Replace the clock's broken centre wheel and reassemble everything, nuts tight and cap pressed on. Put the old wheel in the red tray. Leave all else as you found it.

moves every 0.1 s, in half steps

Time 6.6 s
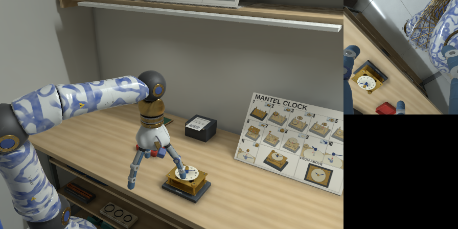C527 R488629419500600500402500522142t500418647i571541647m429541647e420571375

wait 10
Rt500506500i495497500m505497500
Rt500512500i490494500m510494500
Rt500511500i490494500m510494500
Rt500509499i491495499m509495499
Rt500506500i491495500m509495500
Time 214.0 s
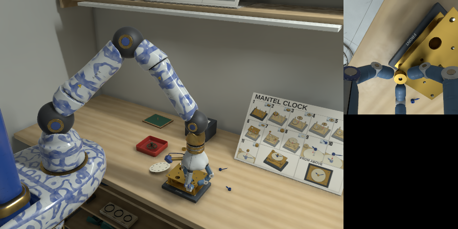C527 R520676460500600500534500594025t500479632i517510632m482510632e468554479

R500500500500386500500
R500500500500384500500
R500500500500384500500
R500498500500392500500
R500498500500432500500
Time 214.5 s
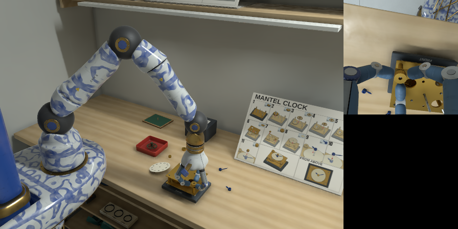C527 R520676460500600500442500581025t500479632i517510632m482510632e467552468

R500500500500478500500
hold
hold
R500500500500502500500t500503500i498499500m502499500
R500500500500504500500t500505500i497498500m504498500e500502508
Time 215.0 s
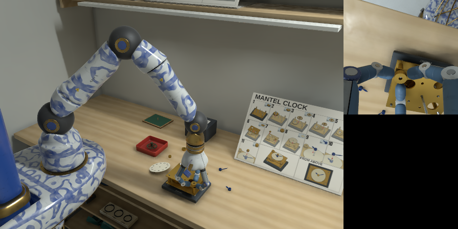C527 R520676460500600500435500576022t500481632i517510632m483509632e467552467

R500500500500510500500
R500500500500520500500t500504500i496498500m504498500
R499500501500556500500t500500499i499499499m501499499
R499500501500594500500t500505496i493496495m507496494
R499500501500614500500t500510493i487493490m513492490
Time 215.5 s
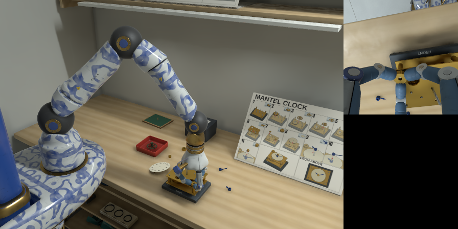C527 R520676460500600500481500598014t500484632i513507631m487508631e467552472

R500498500500616500500t500512492i486492489m514491488
R499498499501616499500m513492490e500510542
R499498499501618499500i487493490
R497498500500618500500m513491490
R499498501500618500500m513491489
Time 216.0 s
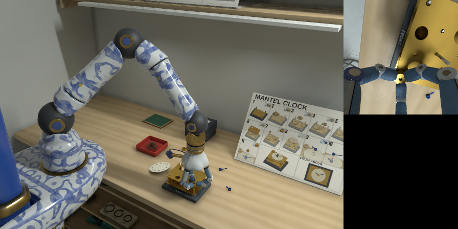C527 R521676460500600500579500562013t500485631i512508631m488508631e468555482

R499498501500618500500
R497498500500616500500
R497498500500616500500
R497498500500616500500e500522545
R497498500500616500500
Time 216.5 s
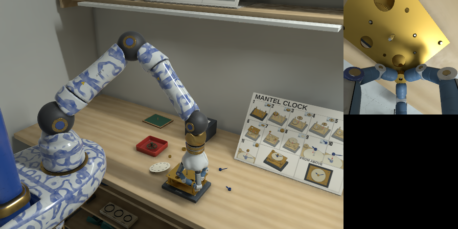C527 R521676460500600500591500458013t500485631i512508631m488508631e468560493

R499498501500616500500
R499498501500614500500
R499498501499614499500
R499498501499618499500t500509493i488492491m512490490
R499498501500616500500e500530537
